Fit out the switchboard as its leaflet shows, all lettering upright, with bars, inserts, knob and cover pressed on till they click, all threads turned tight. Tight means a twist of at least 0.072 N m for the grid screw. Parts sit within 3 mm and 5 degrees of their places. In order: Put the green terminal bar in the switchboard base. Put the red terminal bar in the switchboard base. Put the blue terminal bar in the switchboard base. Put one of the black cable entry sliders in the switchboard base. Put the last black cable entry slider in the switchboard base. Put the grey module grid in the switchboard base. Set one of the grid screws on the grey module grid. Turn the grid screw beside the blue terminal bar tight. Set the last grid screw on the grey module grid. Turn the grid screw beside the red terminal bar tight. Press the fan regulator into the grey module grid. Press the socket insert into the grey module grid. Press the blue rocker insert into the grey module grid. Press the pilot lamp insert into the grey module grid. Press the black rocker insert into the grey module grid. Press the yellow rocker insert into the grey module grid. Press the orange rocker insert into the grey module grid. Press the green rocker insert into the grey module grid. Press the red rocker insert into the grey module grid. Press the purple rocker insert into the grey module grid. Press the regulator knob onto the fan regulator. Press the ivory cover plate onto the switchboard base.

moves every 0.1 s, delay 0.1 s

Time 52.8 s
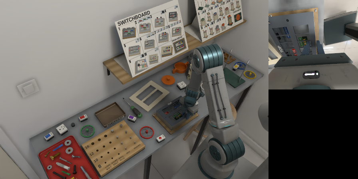C548 R578783452500600501558500418022e571643420

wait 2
R501494501
R503489503501499500500
R511487512501498500500
R521488522501497499500
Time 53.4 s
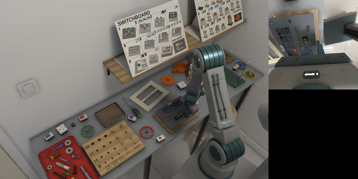C548 R579781453500600502558501419022e571641418

R533490537502496498500
R540492545503494498500
R545495550503494498500
R546498551503494498496
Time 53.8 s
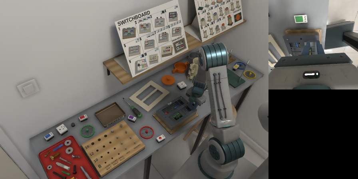C548 R593777468502600504564502423022e575642421

R545499552503494498500
R545500551503494497500
R545501552503494497500
R545502551503494497500
